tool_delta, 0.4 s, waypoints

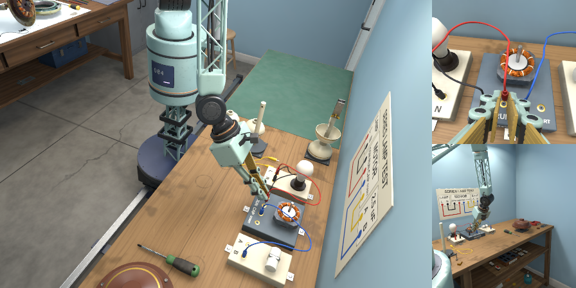R 222 746 633, 57 80 -21, -41 5 -91, 11. Base. Camera 840, 6 66 75, 100 -10 0

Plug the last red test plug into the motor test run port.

R495500507502498502489 B500500500
